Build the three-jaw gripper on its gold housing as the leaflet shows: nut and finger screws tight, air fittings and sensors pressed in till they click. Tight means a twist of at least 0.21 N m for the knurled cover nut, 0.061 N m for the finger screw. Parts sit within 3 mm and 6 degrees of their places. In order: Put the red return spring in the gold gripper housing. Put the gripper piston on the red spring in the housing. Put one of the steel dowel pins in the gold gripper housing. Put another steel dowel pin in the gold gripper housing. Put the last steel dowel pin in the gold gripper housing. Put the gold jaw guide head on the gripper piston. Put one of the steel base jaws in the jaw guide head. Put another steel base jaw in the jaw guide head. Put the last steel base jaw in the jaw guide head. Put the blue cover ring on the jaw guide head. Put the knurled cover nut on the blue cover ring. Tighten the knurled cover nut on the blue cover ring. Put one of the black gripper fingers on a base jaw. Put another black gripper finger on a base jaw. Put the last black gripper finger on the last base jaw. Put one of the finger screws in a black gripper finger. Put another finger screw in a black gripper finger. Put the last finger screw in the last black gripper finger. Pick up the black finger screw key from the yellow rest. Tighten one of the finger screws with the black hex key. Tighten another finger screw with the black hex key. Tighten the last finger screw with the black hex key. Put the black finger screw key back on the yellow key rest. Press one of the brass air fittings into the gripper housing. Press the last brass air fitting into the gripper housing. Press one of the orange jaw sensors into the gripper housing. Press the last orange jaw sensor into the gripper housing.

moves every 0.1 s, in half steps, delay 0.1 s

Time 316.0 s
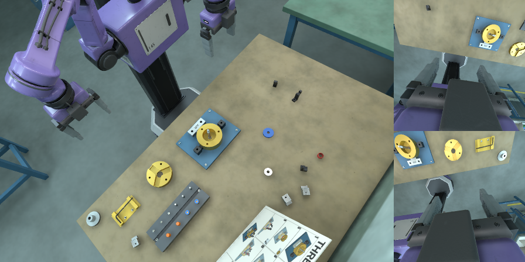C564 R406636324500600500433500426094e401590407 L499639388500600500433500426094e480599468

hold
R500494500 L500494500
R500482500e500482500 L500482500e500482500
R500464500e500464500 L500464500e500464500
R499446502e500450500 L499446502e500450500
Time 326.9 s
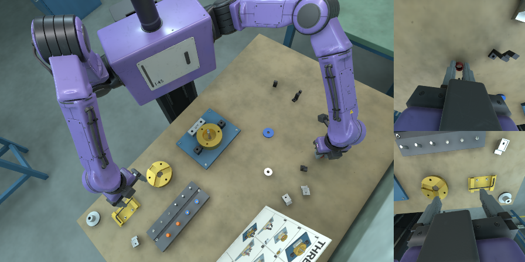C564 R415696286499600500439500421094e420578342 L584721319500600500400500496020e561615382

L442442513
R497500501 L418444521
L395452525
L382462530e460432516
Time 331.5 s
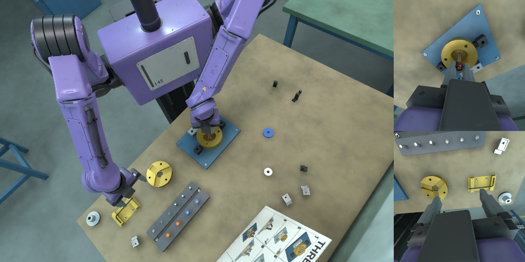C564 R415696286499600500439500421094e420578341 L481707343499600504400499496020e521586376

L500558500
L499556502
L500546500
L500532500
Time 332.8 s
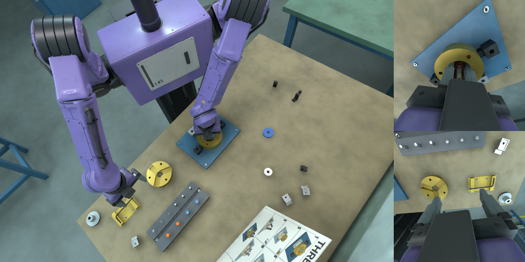C564 R415696286500600500439500421094e420578341 L481719343499600503400499496025e515592368

L500500500500500500500
hold
hold
R485502494500498500460 L499482502
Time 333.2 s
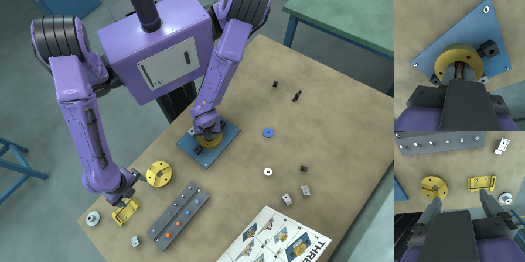C564 R415696286499600500439500421094e420578341 L481719343499600504400499496025e515592368

R465504488500496500460 L500462500
R435510475500494500466 L500432500
R411512467500492500500e451506454 L506412502e552464555
R392516459498490499500e440510446 L528406505
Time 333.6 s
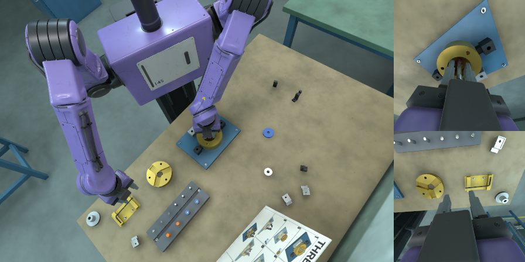C564 R408697283500600500441500419045e414578336 L481711343499600503400499496025e520586375

R383516455498488499500e434516445 L560414508
R378518455500488500500 L594438512500502500500
R522498508500502500500 L503496499500500500500
hold
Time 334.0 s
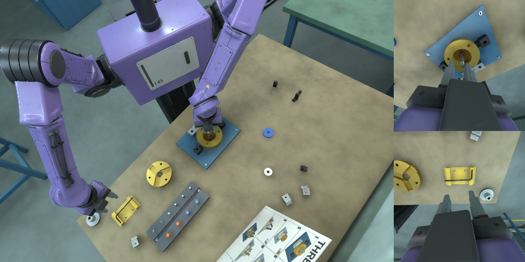C564 R390700277501600500446501416045e404581328 L483703344498600503400498497025e524584379

R570488529
hold
hold
L501500503
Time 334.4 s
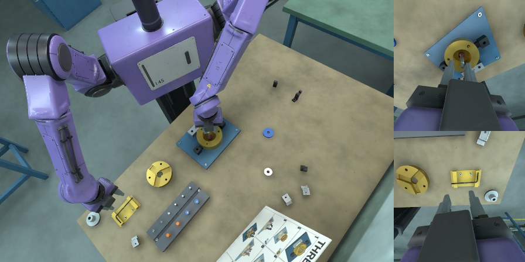C564 R398699280500600500444500417045e409579332 L483702343497600502400497496025e525584379

R498500499 L501500503
R491500499 L502486501
R474502492500498500500 L504468501
R448508481500496500500 L516444501
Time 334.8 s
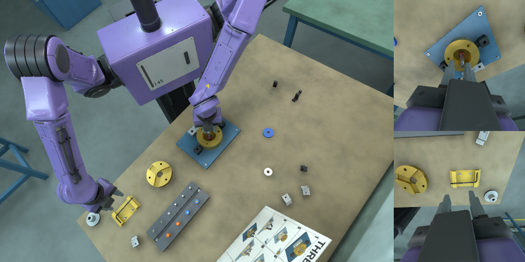C564 R398699280501600500444500417045e409579332 L483702344498600503400498496025e525584380

R424512472500492500500 L535432505
R406514464500490500500 L572444508500502500500
R397514463499490502500 L605466514e579502572
R394516461501490503500 L627486517499504497500e584514572
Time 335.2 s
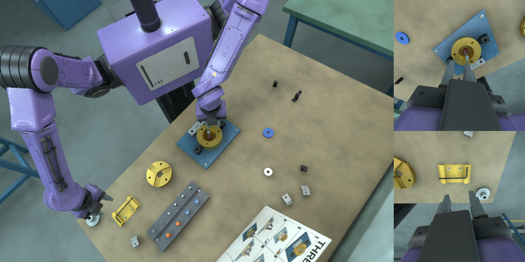C564 R383701274501600501448501415045e398582325 L491691344498600502400498497025e536581393

R395522462499490502500 L633496519e580520575
R415540468499492502500 L633498519499504497500e573524577
R440556478 L630496519499504497500e565528579
R467558487499498502500 L631496518e558530579
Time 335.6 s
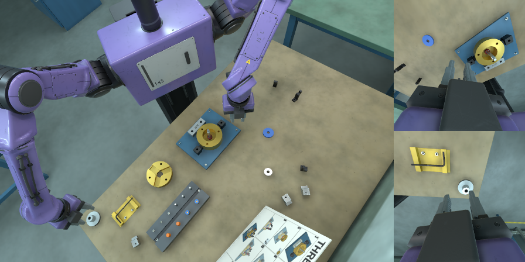C564 R368705268501600501452501412045e389587319 L512689347498600502400498499025e547584404

R489548495 L634496517501504496500e551534577
R498528499 L636498518e545538572
L633500519501504496500e541540567
L621510518
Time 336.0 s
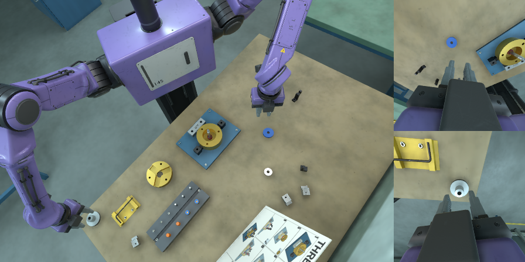C564 R364714267500600501453501412045e385593314 L535688350499600501400499501025e557590418

L603524516499502497500
L571536510
L540540506
R501500498 L516530501
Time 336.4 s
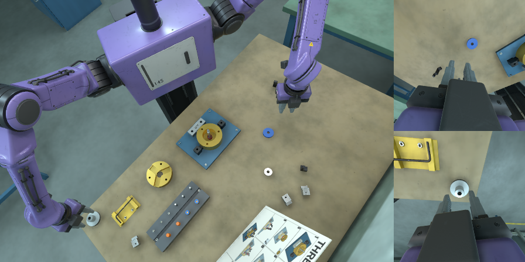C564 R364714267500600500453500412045e385593314 L554693353500600501400500503025e564598425

hold
hold
hold
R503514499
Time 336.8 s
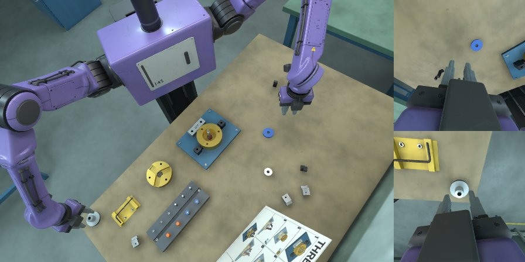C564 R364714267500600500453500412045e385593314 L555695353500600501400500503025e564598425

R504528498
R503538499
R501536498 L500500500
R500524500
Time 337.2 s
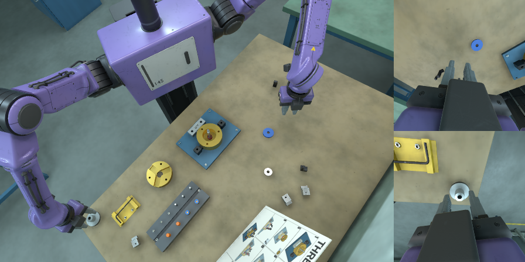C564 R364719267500600501453501412045e384596311 L555695353501600501400501503025e564598425

hold
hold
hold
hold
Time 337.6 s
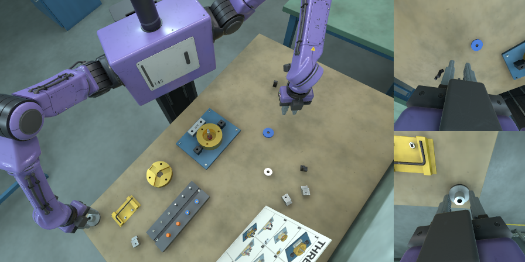C564 R364721267500600500453500412045e384597310 L555695353501600501400501503025e564598425

hold
hold
R500500500499498502473
hold
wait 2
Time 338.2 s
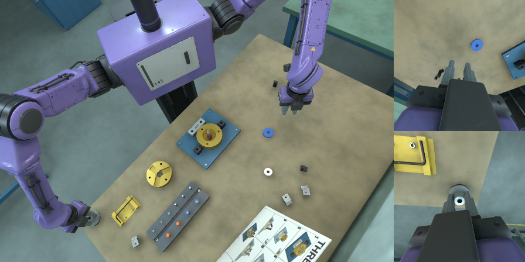C564 R364721267499600500454500411023e384597310 L555695353501600501400501503025e564598425

hold
R500500500500500500492
hold
hold
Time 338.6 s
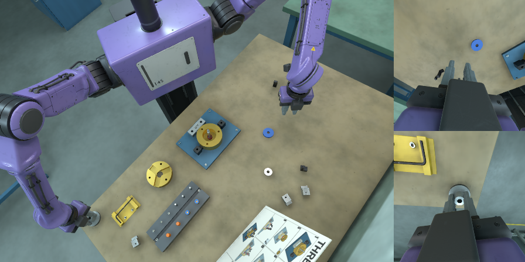C564 R364721267499600500454500411023e384597310 L555695353501600501400501503025e564598425

R500490500
R502480501
R512464508e518474520
R525452520e528462529
R548444533e542452538
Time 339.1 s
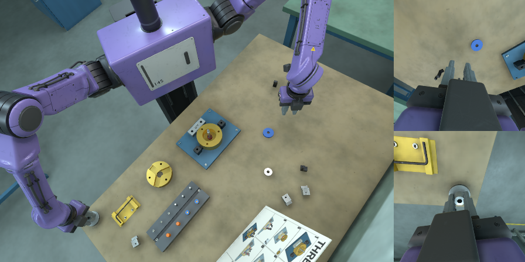C564 R365717267500600500454500411023e387593313 L555695353501600501400501503025e564598425

R570448546e550446547
R590458560501500498500e559450553
R602468568
R606474571
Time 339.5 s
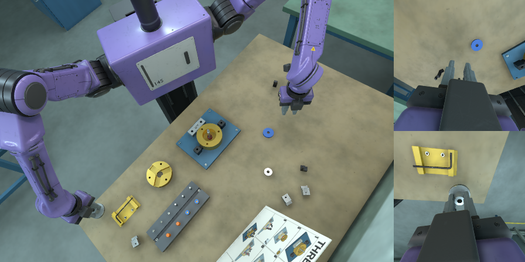C564 R376709274499600499454499411023e394586320 L555695353501600501400501503025e564598425

R608476572
R608476572
R608476572
R608476572
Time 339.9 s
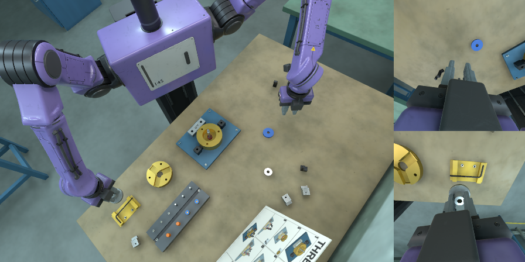C564 R397704288500600499454499411023e408578334 L555695353501600501400501503025e564598425

R608476572e559480580
R608476572
R604478572
R586482559e517490563
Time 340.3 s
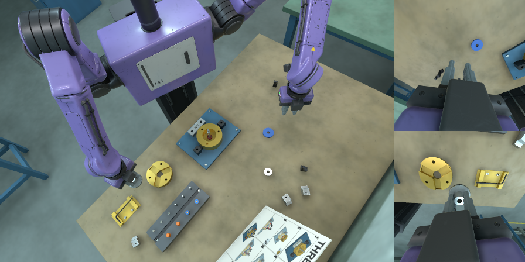C564 R416700301499600499454499411023e418575350 L555695353501600501400501503025e564598424

R566486545e499490540
R549490534e487492525
R543492532503500499500e463488504
R551490535e422484473
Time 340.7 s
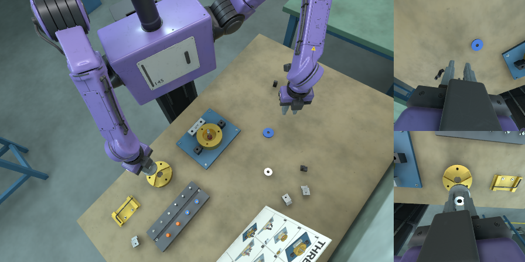C564 R428698309499600500454500411023e417573356 L555695353501600501400501503025e564598425

R573482546500500500500e411486460
R595476556e441492474
R605474566e483498496
R609474571499500497500e512500511
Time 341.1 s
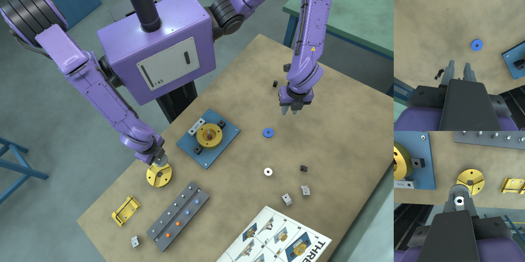C564 R441695318499600500454499411023e407571352 L555695353501600501400501503025e564598425

R610476573e527502514
R610476573501500498500e529506503
R607478574e529510486
R604482572e533516474
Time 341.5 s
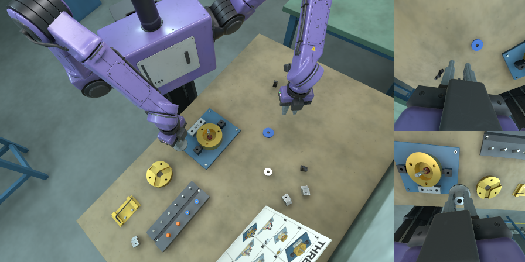C564 R461690331499600499454499411023e412572353 L556695353501600501400501503025e564598425

R595496563e543520469
R582512554e550526469
R560530539e552528468
R538540526e545528470
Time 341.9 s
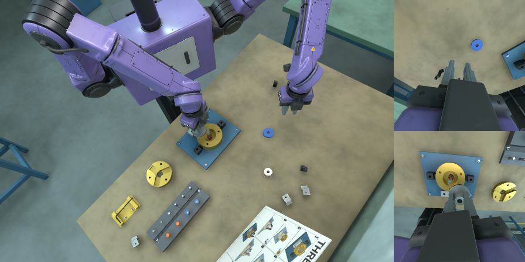C564 R477690342499600499454499411023e420576348 L555695353501600501400501503025e564598425

R518538512e531522476
R505528506e520516482
hold
hold
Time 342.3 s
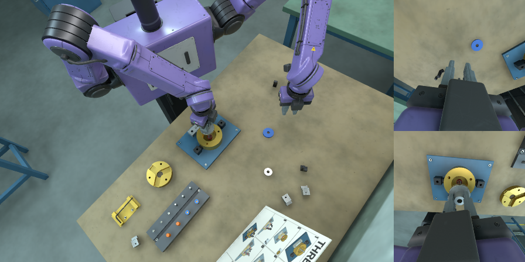C564 R480696344500600500454500411023e424579344 L555695353501600501400501503025e564598425

hold
hold
hold
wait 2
R500500500e498502492
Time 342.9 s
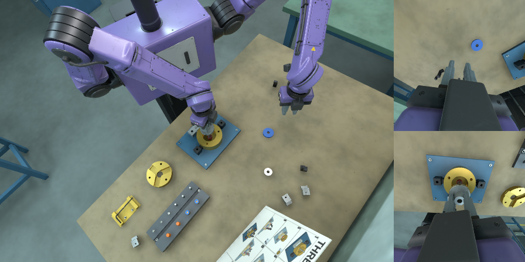C564 R480696344500600500454500411023e424579344 L555695353501600501400501503025e564598425

Re492508470
Re486516447
Re481524433
Re480530428
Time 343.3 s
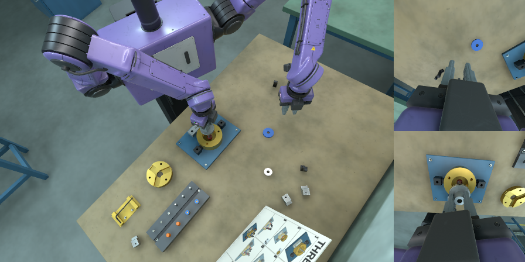C564 R480697344500600500454500411023e423581337 L556695353501600501400501503025e564598425

R501498496e483528440
R502498494e490520462
R503500492502502501500
R502502497
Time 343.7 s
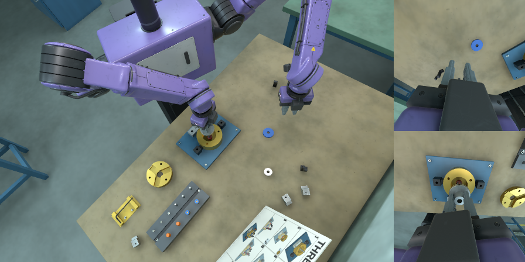C564 R481696343500600500454500411023e420585329 L555695353501600501400501503025e564598425

R501506498
R500510500
R500520500
R499532502
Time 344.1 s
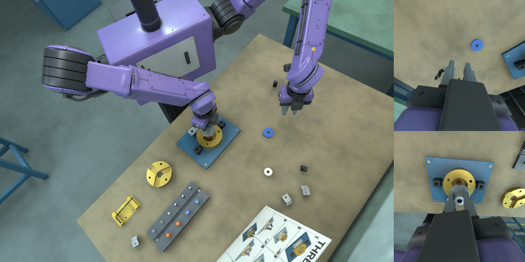C564 R481698343499600501453500412023e422586328 L555695353501600501400501503025e564598425

R499542502
R500548500
R498548499
R500546500
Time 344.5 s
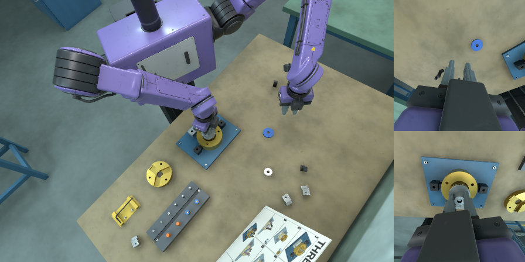C564 R481707343499600501453500412023e427589328 L556695353501600501400501503025e564598425

R500538500
R500528500
R497516501
hold
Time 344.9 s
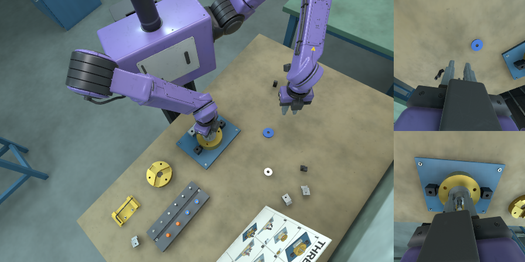C564 R481712343499600501453500412023e431592329 L556695353501600501400501503025e564598425

hold
R500500500500500500520
hold
hold
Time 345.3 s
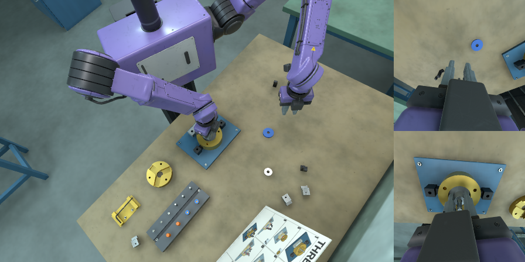C564 R481713343499600501453500412043e431592329 L555695353501600501400501503025e564598425

hold
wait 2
R498484499500500500486
R498464499e475486495
R498434499e455474495
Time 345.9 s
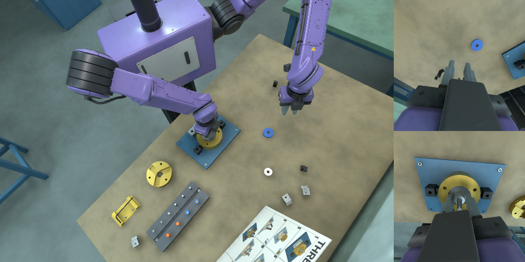C564 R481710343499600500453500412029e429590329 L556695353501600501400500503025e564598425

R496418495500494500500e440472492
R486426464500472500500e426484470
R473452433500448500500e419508444
R462490403500430500500e420534423
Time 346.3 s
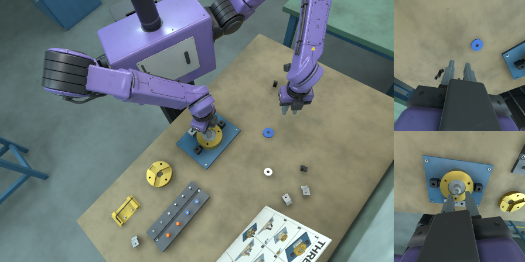C564 R480698340500600500462500408029e421587327 L556695353500600501400500503025e564598425

R457518390500420500500e426552417
R454534383500416500500e428564421
R456538384497414501500e430570430
R455538386497416501500e426572439
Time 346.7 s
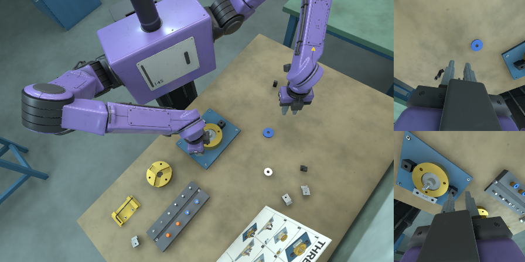C564 R471702318500600501517501401029e403598309 L555695353501600501400501503025e564598425

R455538386497416501500
R457542390500420500500
R460546399500426500500
R471554426498444499500
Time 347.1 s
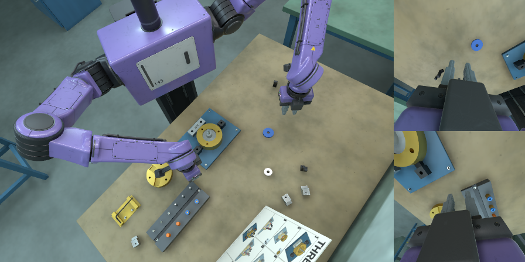C564 R464709298500600501562501422029e392611301 L555695353501600501400501503025e564598425

R483560454498466499500e489552480
R492556480497484501500e503540485
R497546493
R501528498
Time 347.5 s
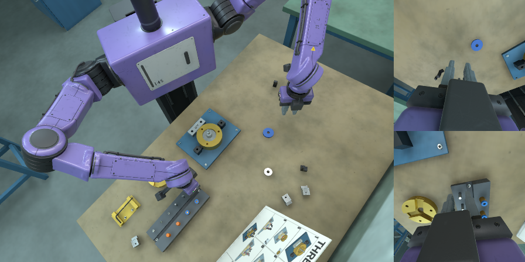C564 R461719292500600500573500432029e391619298 L555695353501600501400501503025e564598425

hold
hold
hold
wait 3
R500500500500500500471
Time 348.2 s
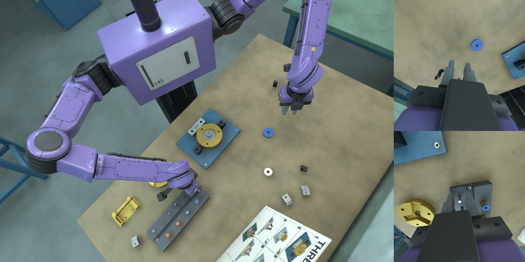C564 R461720292500600500573500432029e392619298 L555695353501600501400501503025e564598425

hold
hold
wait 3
R500492500
R499480502
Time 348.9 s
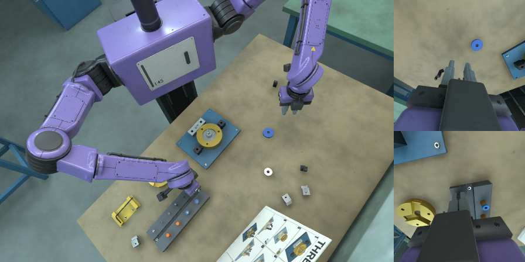C564 R461720292500600500573500432006e392619298 L555695353501600501400501503025e564598425

R501460503500498500500
R503442509500496500500
R512430528500490500500
R521428551500482500500e497464515
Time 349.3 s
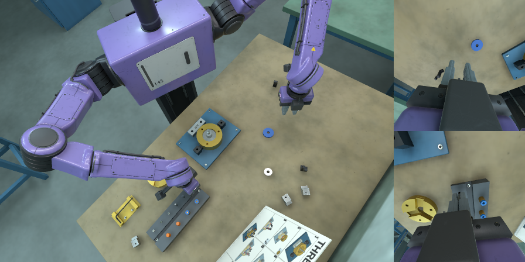C564 R462713293500600500574500433006e390614300 L555695353501600501400501503025e564598425

R533436576500472500500
R539450595502466501500
R545460607502462501500
R545466611502460501500
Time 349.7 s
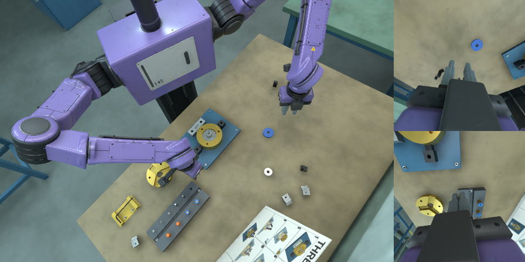C564 R468702307500600500585500447006e394608303 L555695353501600501400501503025e564598425

R546472609501460498500e555484511
R544480606501462498500e558492511
R537502591501468498500
R528524568503474499500
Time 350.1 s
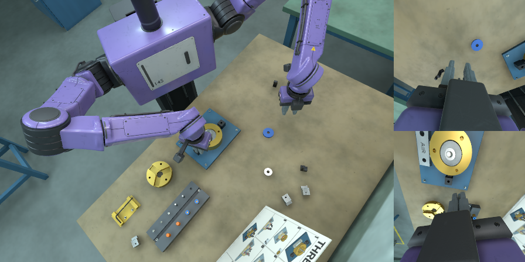C564 R475698324500600499594500467006e402605304 L556695353501600501400501503025e564598425

R518544541503484499500
R508552520
R503544507
R499532502498500499500
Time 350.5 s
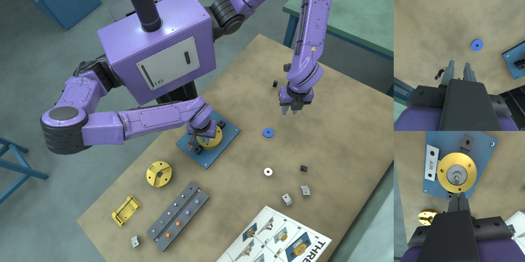C564 R479705334500600501598500478006e412609305 L556695353501600501400501503025e564598425

R500516500
hold
R500500500500500500500
hold
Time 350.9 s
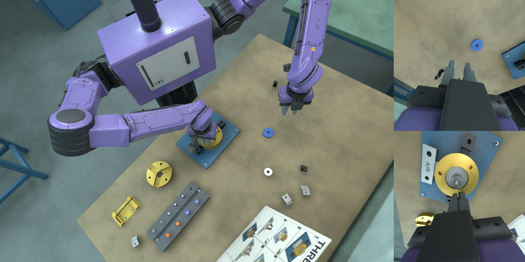C564 R479708334500600500598500478006e413609305 L555695353501600501400501503025e564598425

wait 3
R500500500
R502502501501500498500
R502504501
R500504500
